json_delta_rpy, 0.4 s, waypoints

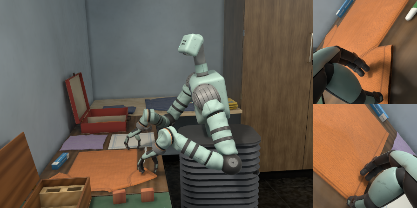R 450 22 26, -1 0 -100, 99 11 -1, 41, tips 13 12 104, 18 66 105, 3 66 105. L 337 313 28, 0 0 -100, -99 14 0, 42, tips 13 -12 104, 18 -66 105, 4 -67 105. Base. Camera 212 1506 625, 6 -97 -23, -100 -6 -3

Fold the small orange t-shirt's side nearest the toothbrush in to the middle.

{"right": {"position": {"x": 0.5, "y": 0.2, "z": -9.1}, "grip": 0.52, "thumb": {"thumb_x": 0.1, "thumb_y": -0.5, "thumb_z": 0.0}, "index": {"index_x": -0.1, "index_y": 0.4, "index_z": 0.0}, "middle": {"middle_x": 0.0, "middle_y": 0.1, "middle_z": 0.0}}, "left": {"position": {"x": 0.3, "y": 0.2, "z": -13.4}, "thumb": {"thumb_x": 0.2, "thumb_y": 0.3, "thumb_z": 0.0}, "index": {"index_x": -0.1, "index_y": 0.7, "index_z": 0.3}, "middle": {"middle_x": 0.0, "middle_y": 0.2, "middle_z": 0.7}}}
